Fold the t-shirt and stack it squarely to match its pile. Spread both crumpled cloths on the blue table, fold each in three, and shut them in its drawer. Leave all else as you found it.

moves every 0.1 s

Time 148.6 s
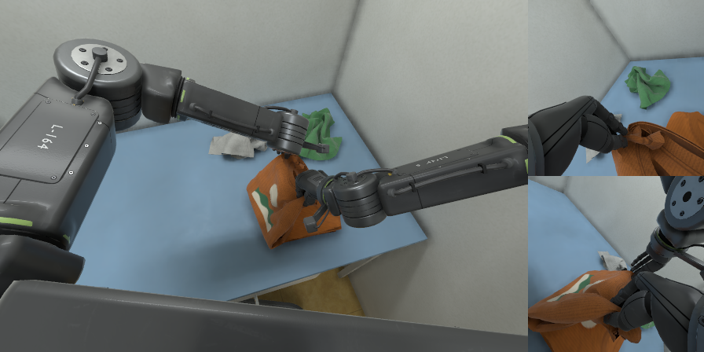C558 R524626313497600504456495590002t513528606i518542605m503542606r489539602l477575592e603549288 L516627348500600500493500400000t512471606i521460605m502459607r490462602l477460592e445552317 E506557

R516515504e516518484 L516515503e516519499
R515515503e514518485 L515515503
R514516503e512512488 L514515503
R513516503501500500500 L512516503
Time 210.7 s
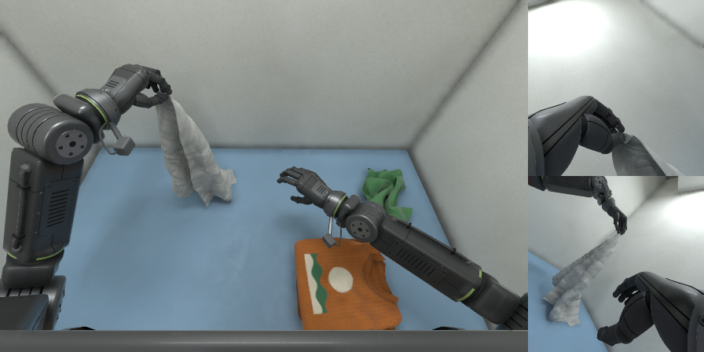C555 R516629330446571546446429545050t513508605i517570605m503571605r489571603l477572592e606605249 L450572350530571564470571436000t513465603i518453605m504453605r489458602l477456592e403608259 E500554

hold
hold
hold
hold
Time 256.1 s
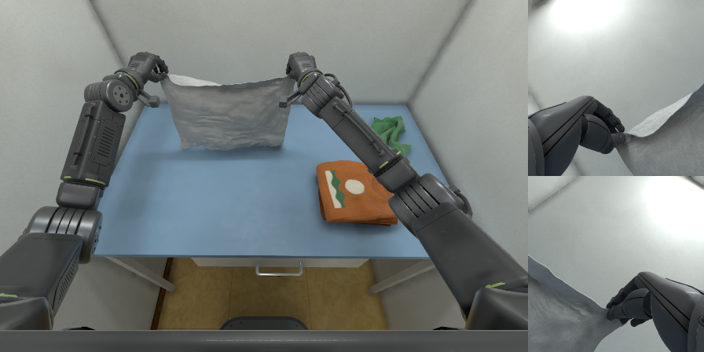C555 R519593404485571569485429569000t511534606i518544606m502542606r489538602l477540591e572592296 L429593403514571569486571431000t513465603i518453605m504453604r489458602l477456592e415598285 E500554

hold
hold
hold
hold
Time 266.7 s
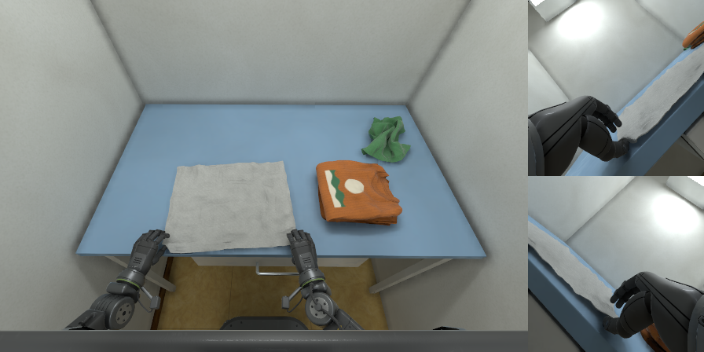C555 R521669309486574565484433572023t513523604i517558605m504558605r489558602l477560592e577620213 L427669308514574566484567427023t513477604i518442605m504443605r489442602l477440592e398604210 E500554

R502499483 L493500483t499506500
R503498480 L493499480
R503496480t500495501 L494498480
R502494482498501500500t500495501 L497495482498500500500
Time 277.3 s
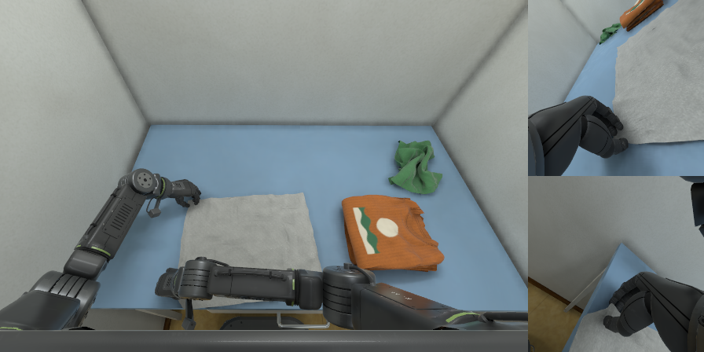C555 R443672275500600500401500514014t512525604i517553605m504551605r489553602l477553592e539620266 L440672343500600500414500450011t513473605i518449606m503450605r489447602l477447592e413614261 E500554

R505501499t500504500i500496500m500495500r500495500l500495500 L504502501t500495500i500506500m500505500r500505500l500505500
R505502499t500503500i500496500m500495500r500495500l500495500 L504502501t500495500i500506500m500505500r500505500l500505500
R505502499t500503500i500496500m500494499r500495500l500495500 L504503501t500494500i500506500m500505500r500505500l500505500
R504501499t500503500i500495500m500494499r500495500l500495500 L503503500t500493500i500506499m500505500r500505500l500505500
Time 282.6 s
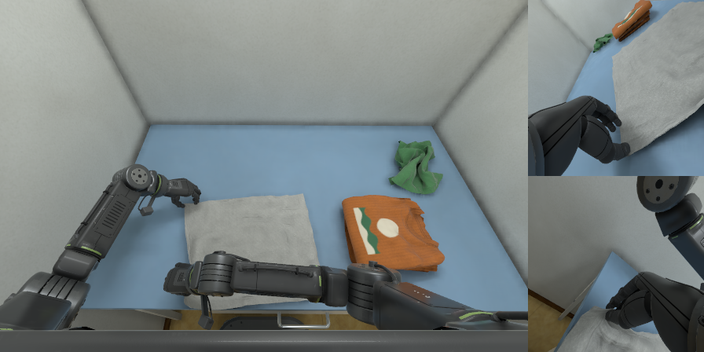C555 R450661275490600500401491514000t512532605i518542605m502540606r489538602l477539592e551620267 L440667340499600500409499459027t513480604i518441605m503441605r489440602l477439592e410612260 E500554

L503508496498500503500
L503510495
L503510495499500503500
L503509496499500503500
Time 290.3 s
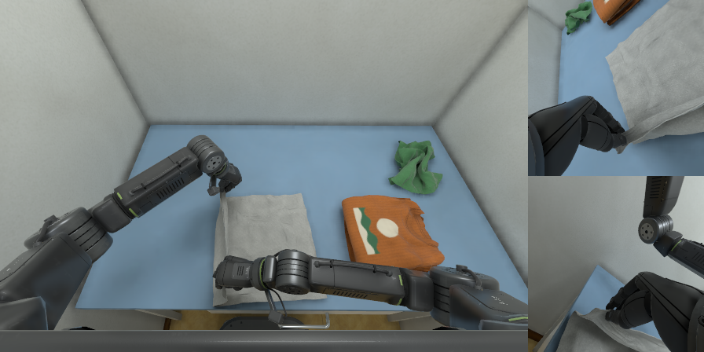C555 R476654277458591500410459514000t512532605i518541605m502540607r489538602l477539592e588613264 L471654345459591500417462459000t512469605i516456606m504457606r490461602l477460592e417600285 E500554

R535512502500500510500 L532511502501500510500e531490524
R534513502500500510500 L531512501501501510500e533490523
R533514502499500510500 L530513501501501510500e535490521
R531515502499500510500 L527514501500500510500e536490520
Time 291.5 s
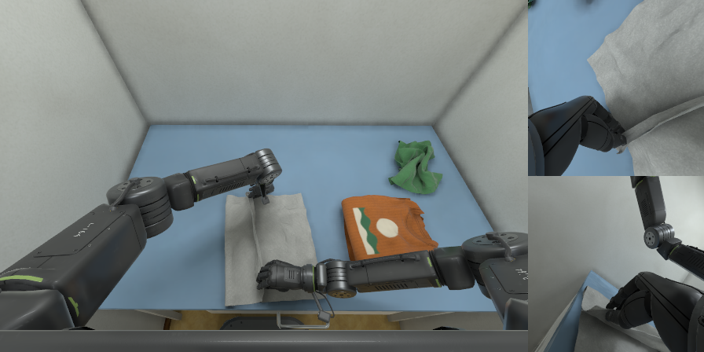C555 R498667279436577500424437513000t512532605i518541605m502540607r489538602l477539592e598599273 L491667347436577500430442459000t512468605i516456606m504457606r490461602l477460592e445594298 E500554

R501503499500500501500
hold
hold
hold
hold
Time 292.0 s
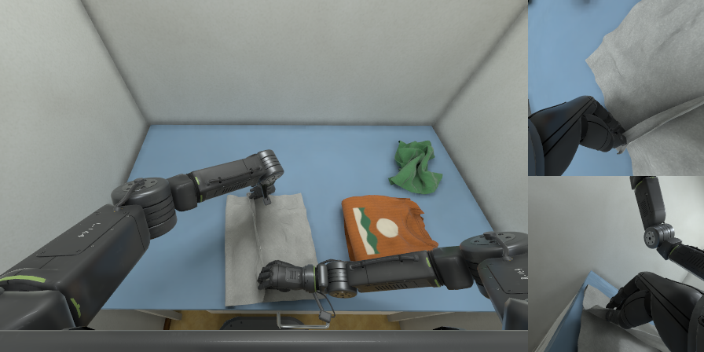C555 R499668279435576500425436513000t512532605i518541605m502540607r489538602l477539592e598599273 L492667347436577500430441459000t512468605i516456606m504457606r490461602l477460592e446595297 E500554

hold
L498499500
R498500499
hold
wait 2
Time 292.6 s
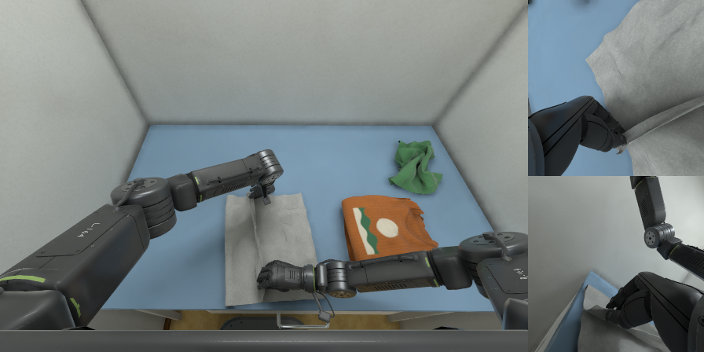C555 R498668279435576500425436513000t512532605i518541605m502540607r489538602l477539592e598599274 L491667347436577500430441459000t512468605i516456606m504457606r490461602l477460592e446595298 E500554

L499500499
hold
Rm501495497l500501500
Rt501510496i499497499m501500498r500505501l499504501 Lt502489496i501505498m500500499r499496501l499496500
Rt501498499i500508501m500510500r499511501l498512501 Lt501501498i502493500m500493499r499488501l498491501
Rt500490500i499514501m501514500r500515500l499517501 Lt501509499i501489500m500487500r500485500l498484500
Rt500487500i500515499m501515499r500514499l500517500 Lt500511499i500486500m500488499r500489500l500487500
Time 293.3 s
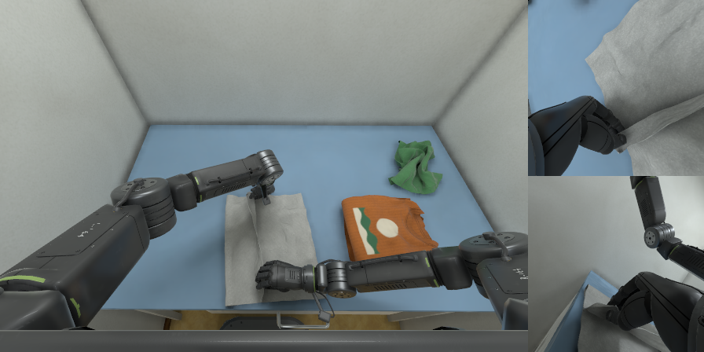C555 R498668279435576499425436513004t513531604i518547606m503548606r489547603l475549593e598599273 L491668347436577500430441459006t513469604i518452606m504451605r489452602l476451593e446595297 E500554

Rr501509499l501510499 Li500491499m500492500r501493500
Rt500495500i500505499r501506500l502504499 Lt500504500m500498500r500495500l501495499
Rt500499500i500501500m500502500
Rr500502500 L499499499
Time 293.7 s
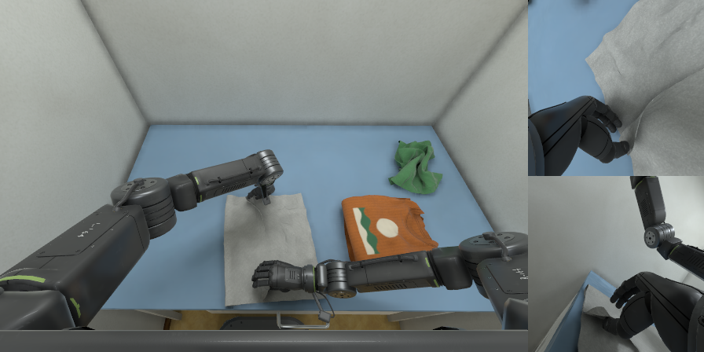C555 R498668279435576499425436514025t512520604i518558605m504558605r490557602l477559592e598599273 L491668347436577500430441459023t513478604i518443605m504443605r490444602l476442592e446595297 E500554

Li500500501
hold
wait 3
R502500499 L502500499
R504500499500500499500 L504500499
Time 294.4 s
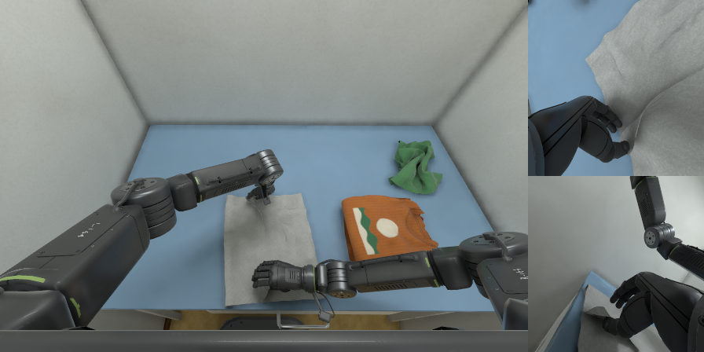C555 R499668279435576499424436513024t512521604i518557605m504558605r490558602l477559592e598599273 L491668347436577500430441459023t513478604i518443606m504444605r489443602l476441591e446595297 E500554

R509500500500500498500 L509501499500500499500
R512500500 L512501499500500498500
R517500500500500497500 L516501500500500497500
R520500500500500496500 L518501500500500496500
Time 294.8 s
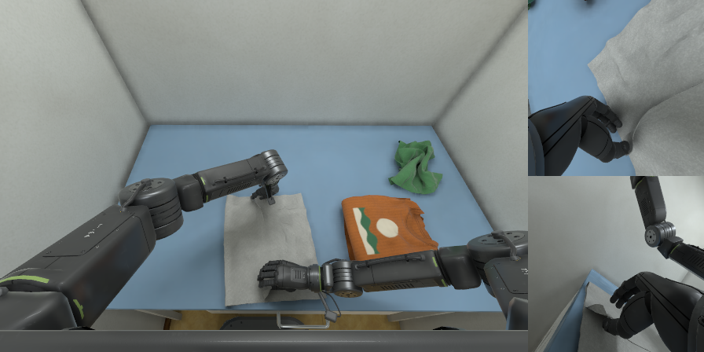C555 R503668279437578499423438514024t512521604i518557605m504558605r490558602l477559592e600597273 L495668347437578499429442459023t513478604i518443606m504444605r489443602l476441591e449595297 E500554

R522500500500500496500 L520500500501500496500
R523500500500500495500 L520500500501500496500
R522499499500500493500 L520498500501500494500
R521497500500500491500 L519497501500500491500
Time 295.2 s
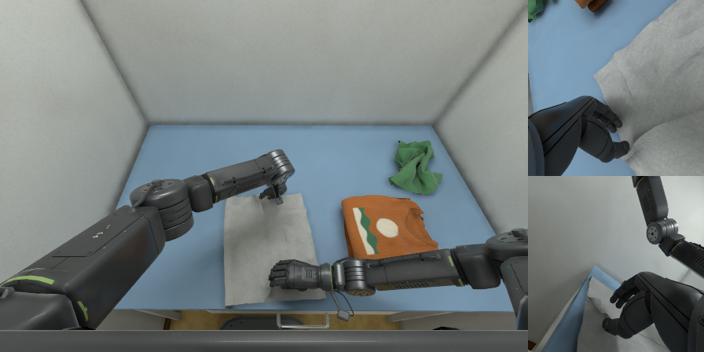C555 R511668279442581500419443514024t512521604i518557605m504558605r490558602l477559592e604593272 L502668347441581500426446459023t513478604i518443606m504444605r489443602l476441591e454595297 E500554

R520494499500500488500 L518493501500500487500
R519491499500500486500 L517490501500500485500
R519486499500500484500 L516486501500500484500
R518483499500500484500 L516482501500500484500
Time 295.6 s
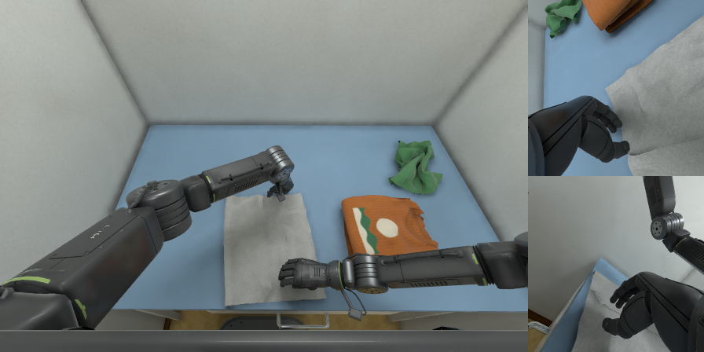C555 R517666279453588500412454514024t512521604i518557605m504558605r490558602l477559592e610587271 L508666348453588500420457459023t513478604i518443606m504444605r489443602l476441591e453595297 E500554

R518479499500500484500 L515479501500500484500
R518477499500500484500 L515476502501500484500
R516477499500500485500 L513477502500500485500
R513479498500500487500 L510478501500500487500
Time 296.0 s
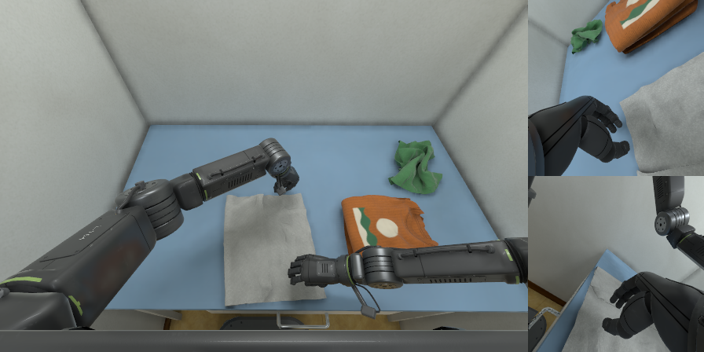C555 R524659280471596500405472514024t512521604i518557605m504558605r490558602l477559592e615578269 L514659349471596500413473459023t513478604i518443606m504444605r489443602l476441591e448596297 E500554

R509483498500500490500 L507483500500500490500
R506487498500500493500 L505486500500500492500
R503492499 Le496497502
R501496499
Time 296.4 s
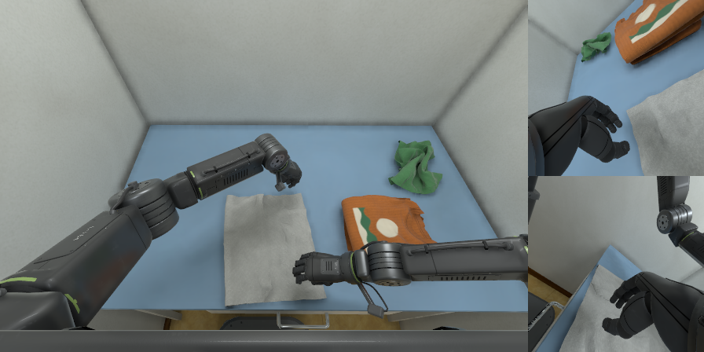C555 R527655279479598500403479514024t512521604i518557605m504558605r490558602l477559592e618574268 L517655349479598500411481459023t513478604i518443606m504444605r489443602l476441591e446596297 E500554

L500498499
hold
hold
R502503499500499497500t500499500i500502500m500502500r500501500l500502500 L503503499500500498500t500502501i500498500m500498500r500498500l500498500
R506508498500498494500 L508507498500500495500
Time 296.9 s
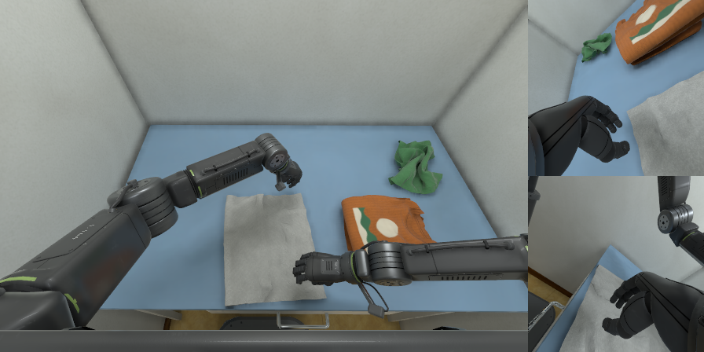C555 R527655279479598500403479514024t512521604i518557605m504558605r490558602l477559592e618574268 L517655349479598500411481459023t513478604i518443606m504444605r489443602l476441591e446595297 E500554

R511513498501498491500m500501500r500501500 L514513498501500492500t500501500
R514517497501497489500 L519517497501500490500
R516520497501497487500 L521520497501500489500
R517521496500497487500 L522520497500500489500
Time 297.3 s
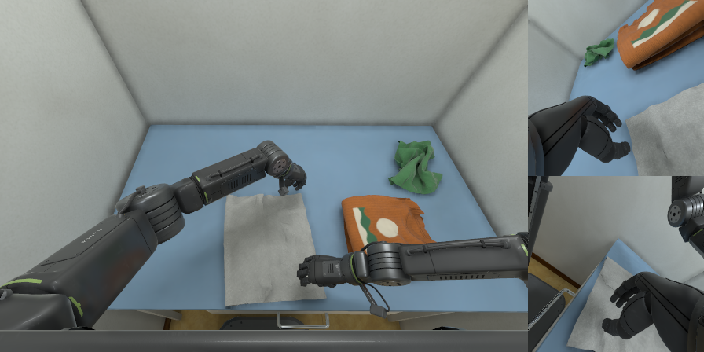C555 R531660279490599500401490511027t512520604i518559605m504559605r489559602l477561592e617574269 L523660349489599500409490459026t513479604i518441606m504442605r489441602l476439591e449598295 E500554

R515519497500497488500e497505502 L520518497500500489500
R512515498500498490500e498504502 L516515497500500491500
R507509498 L510510497
hold
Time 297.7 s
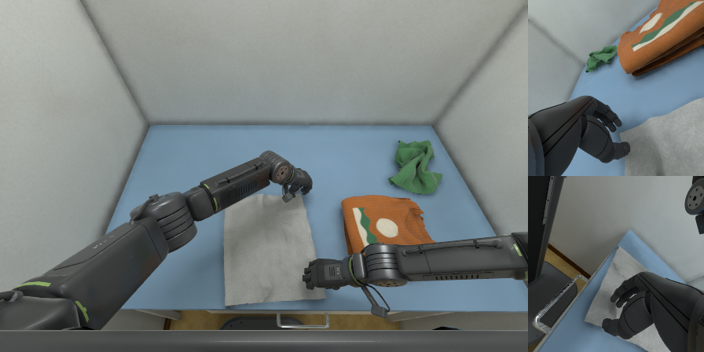C555 R536665278502600500400502508027t512520604i518559605m504559605r489559602l477561592e616575270 L529665348499600500409499459026t513479604i518441606m504442605r489441602l476439591e454600293 E500554

hold
hold
hold
R499503499 L499502499
R498506499 L498506499
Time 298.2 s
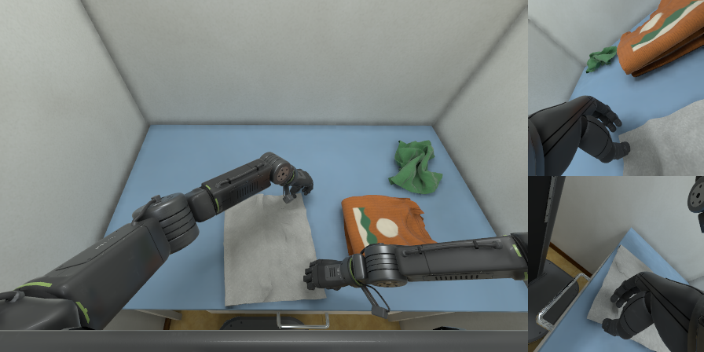C555 R537666278502600500400502508027t512520604i518559605m504559605r489559602l477561592e616575270 L529666348499600500409499459026t513479604i518441606m504442605r489441602l476439591e455601292 E500554

R497510499 L498510499
R497512499 L498512499e506499500
R497513499 L499511499e507497501
R498511499 L499510499e506496502
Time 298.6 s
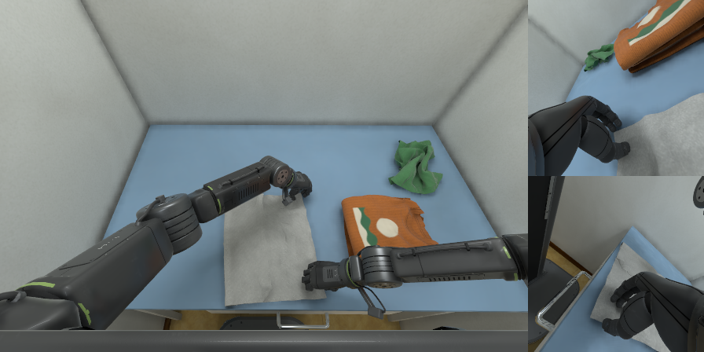C555 R536669278502600500400502508027t512520604i518559605m504559605r489559602l477561592e615578270 L529669348499600500409499459026t513479604i518441606m504442605r489441602l476439591e457600292 E500554

R498507499 Le505497501
hold
hold
R499500498
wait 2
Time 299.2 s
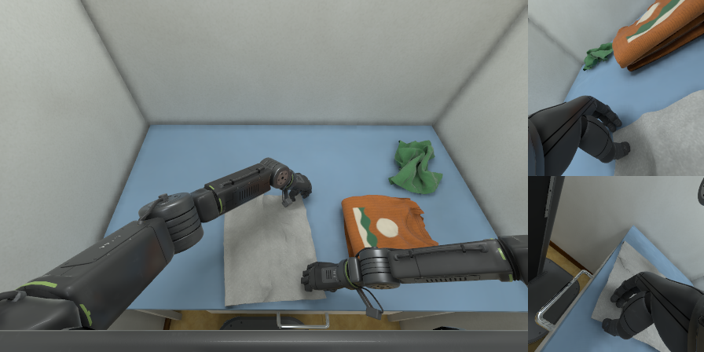C555 R536671278502600500400502508027t512520604i518559605m504559605r489559602l477561592e614579270 L529671348499600500409499459026t513479604i518441606m504442605r489441602l476439591e458600293 E500554

R499500499 L499500499
R499501499 L499501499
L499503498
R499501499 L499503498
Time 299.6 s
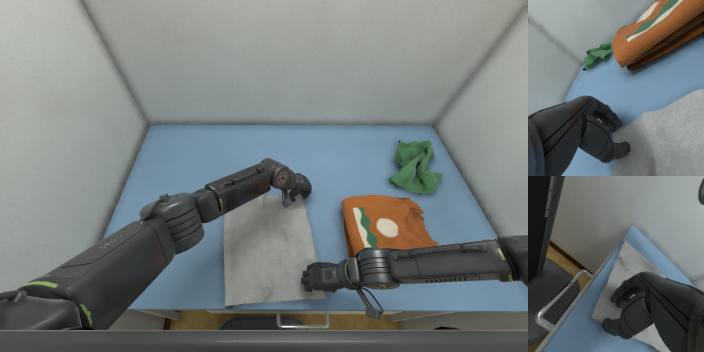C555 R536672278502600500400502508026t512520604i518559605m504559605r489559602l477561592e614579270 L529672348500600500409500459026t513480604i518441606m504442605r489441602l476439591e458600292 E500554

R499501499 L499504498
hold
hold
Ri500500501 L499504499500500500500
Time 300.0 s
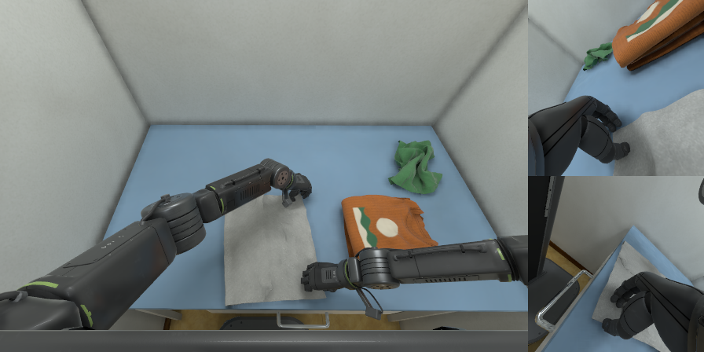C555 R536672279502600500400502508026t512520604i518559605m504559605r489559602l477561592e614580271 L529672349500600500409500459026t513480604i517441605m504442605r489441602l476439591e459600293 E500554

hold
Rm500501501 L498504498t500500501
R500502500m500501500 L498504498
Ri500501500
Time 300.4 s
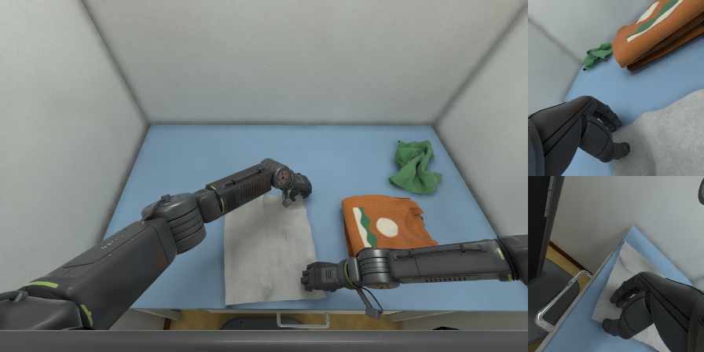C555 R536672279502600500400502508026t512520604i518558606m504559605r489559602l477561592e614580271 L529672349500600500409500459026t512480605i517441606m504442605r489441602l476439591e459600293 E500554

Rt500502500i500497500m500497500r500497500l500498500 Lt500497500i500504500m500503500r500503500l501503500
R499502500t500505500i500495500m500495500r500495500l500496500 L497503498t500494500i500506500m500505500r500505500l501506500
R498502500l500495500 L496503498i500507500m500505500r500505500
R497502500t500504500i500494500m500495500r500495500l500495500 L495503497i500507500m500505500r500505500l500505500
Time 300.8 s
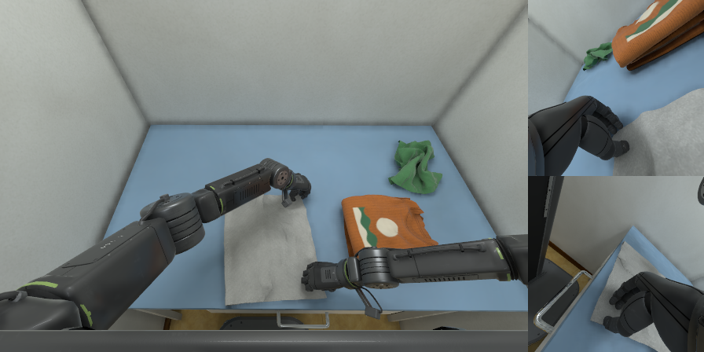C555 R536672279502600500400502508018t512524604i518554605m504555605r489555602l477557592e614580271 L529672349499600500409499459018t512476605i517447606m504446605r489446602l477445591e459600293 E500554

R496502500t500504500i500495500m500495500r500495500l500495500 L495503497t500494500i500507500m500505500r500505500l500504500
R496502500i500495500m500495500r500495500l500495500 L495502497t500494500i500507500m500505500r500505500l500504500
R496502500t500504500i500495500m500495500r500495500l500494500 L495502497t500494500i500507500m500505500r500505500l500504500
R496502500t500504500i500495500m500495500r500495500l500494500 L495503497t500493500i500508499m500505500r500505500l500504500
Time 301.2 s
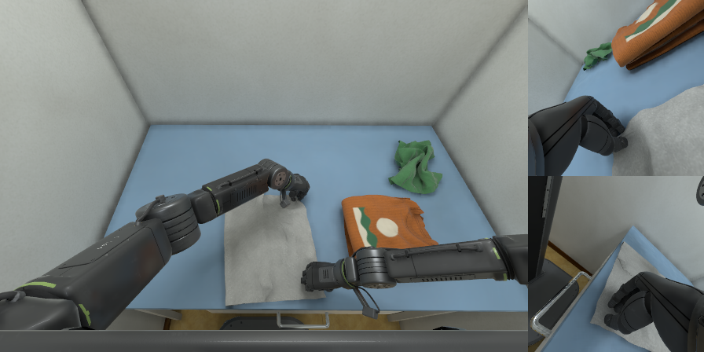C555 R534672279502600500400502508009t512527605i518548605m504549605r489549602l477551592e613580272 L528672348500600500409500459006t513471605i518454607m504452606r489452602l477450592e457601293 E500554

Rt500505500i500495500m500495500r500495500l500494500 L495503497t500493500i500508498m500505500r500505500l500504500
R498502500t501506500i500495500m500495500r500495500l500494500 Lt500492499m500506499r500506500l500505500
Rt501507500i500494500m500495500r500495500l500494500 Lt500498499i500503499m500506499r500506500l500505500
Rt501507500i500494499m500495500r500495500l500494500 Lm500506499r500506500l500505500
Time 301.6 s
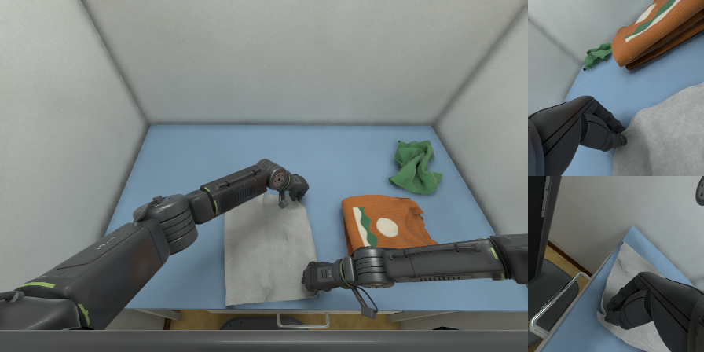C555 R534672279502600500400502508000t512531605i518543606m504543606r489543602l476543592e613581272 L527672348500600500409500459000t512469605i518456606m503457606r489458603l477455592e455601293 E500554

Rt501507499i500494498m500495499r500495500 L498503498m500506499l500505500
Rt501508499m500495500 Lt501490498i499506498m500501499l500504500
Rt501508498i500498499m500499499 Lt501485496i499508497m500502498
Rt501512496i499495498m500499499 Lt502481493i499510496
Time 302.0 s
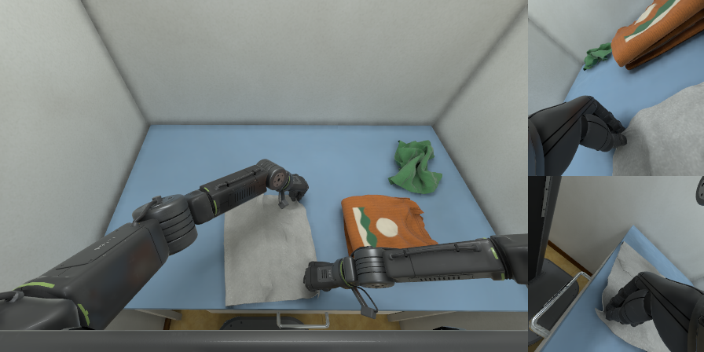C555 R534672279503600500400503508000t512534606i518541605m503539606r489539602l476540592e613581272 L527672348500600500409500459000t512468605i518456606m503457606r489461602l476460592e455601293 E500554

Rt502516494i499492497m500497498
R499502499t502516493i498491496 Lm501504498
Lt501483494
hold
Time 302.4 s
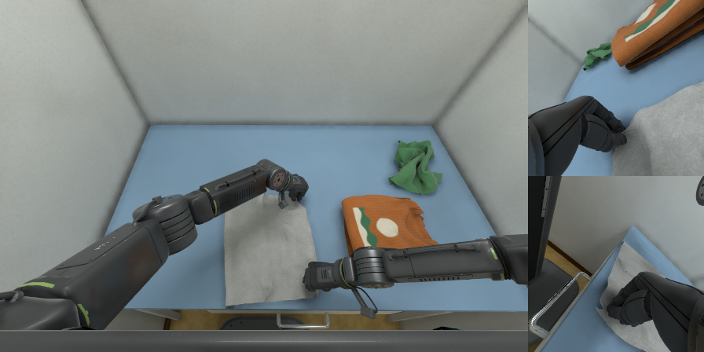C555 R533672279502600500400502508000t511538604i517542605m503540605r489539602l476540592e613581272 L527672348500600500409500459000t513468605i519456606m503457606r489462602l477460592e455601293 E500554

Rt503513495i500490496
hold
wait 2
Ri497493497 L499503498
R500498499
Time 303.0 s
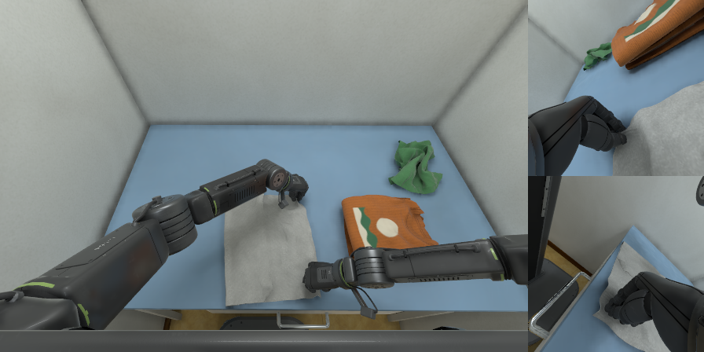C555 R533672279502600500400502508000t512539604i520539605m503539605r489539602l476540592e613581272 L527672348500600500409500459000t513467605i519456606m503457606r489462602l477460592e455601293 E500554

R500495499
R500494499
Rm501496498
hold
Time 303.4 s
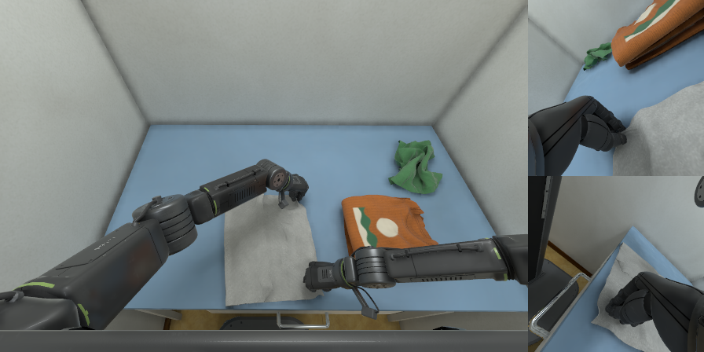C555 R534670279502600500400502508000t511540604i518539605m503540606r489539602l476540592e614580271 L527672348500600500409500459000t513467605i519456606m503457606r489462602l477460592e455601292 E500554

hold
R499500500t502497501i499502501m500501500r500503500l500502500
Rl500504499
Rr500503500
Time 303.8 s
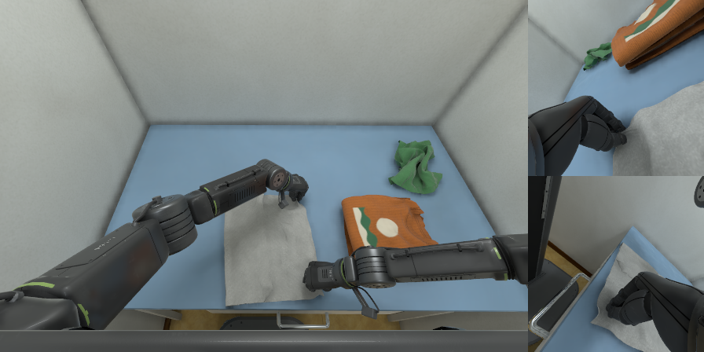C555 R534670279502600500400502508000t511537604i518542605m503541606r489541602l477542592e614580271 L527672348500600500409500459000t513467605i519456606m503457606r489462602l477460592e455601292 E500554

Rt502501500l500502500
Rt501501500
Rt501500500i501500500
Rm500501500
Ri501501500
Rt501499500r500501500l500501500
R500498500t500493500i501506501m500506500r500506500l499505500
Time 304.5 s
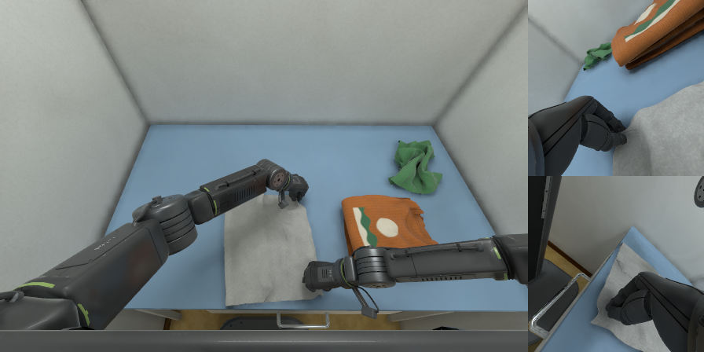C555 R534670279502600500400502508000t511537604i519541605m503542606r489542602l477544592e613580272 L527672348500600500409500459000t513467605i519456606m503457606r489462602l477460592e455601292 E500554

R501496500500500498500t500485501i500515502m499512501r500512501l499512501
R502494500t501481500i501519501m500515501r500515501l500515500
R502493500500499497500i500517501m500511500r500510500
R502493500500499497500i499511499m501509499r500507499
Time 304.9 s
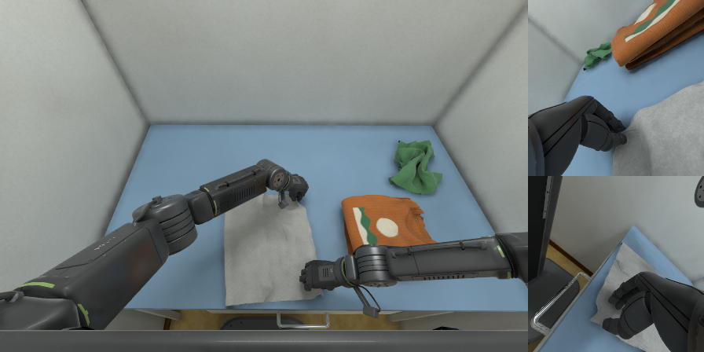C555 R534669279505600500400505508026t512519604i519558607m503557606r489557603l476559592e614579272 L527672348500600500409500459000t513467605i519456606m503457606r489462602l477460592e455601293 E500554

R502494500500500497500i499505498r500505499l501505500
R501496501
Rm500501500
Rt501501501i499500500
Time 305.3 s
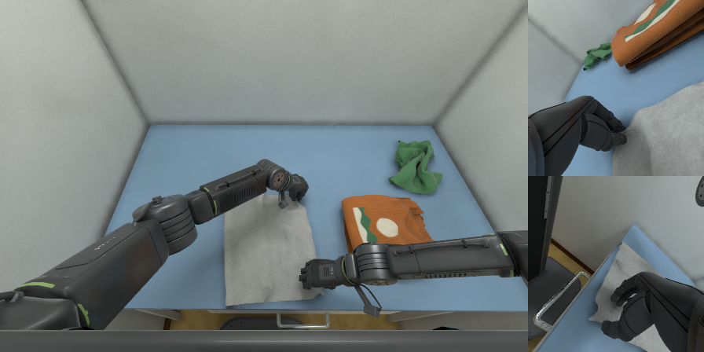C555 R535667279507600500401507508032t512517604i518561605m503561605r489561602l477563592e614578272 L527672348500600500409500459000t513467605i519456606m503457606r489462602l477460592e455601292 E500554

hold
Rt501501500
hold
R499501499
R498503500
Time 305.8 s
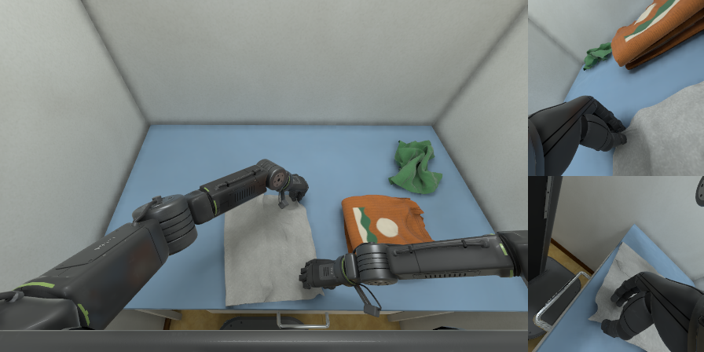C555 R535668279507600500401507508030t513518604i517561606m503561606r489561602l477563592e614578272 L527672348500600500409500459000t513467605i519456606m503457606r489462602l477460592e455601292 E500554

R497506500
R495507501
R495508501
R495508501499500501500
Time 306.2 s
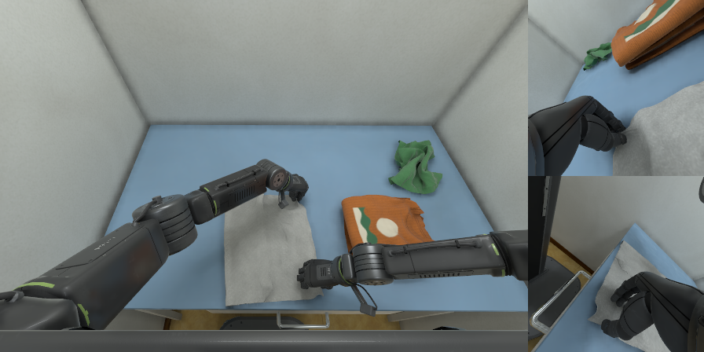C555 R534670280507600500401507508030t513518604i517561606m503561606r489561602l477563592e613580273 L527672348500600500409500459000t513467605i519456606m503457606r489462602l477460592e455601292 E500554

R497506500
hold
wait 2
R499500499
R499501499
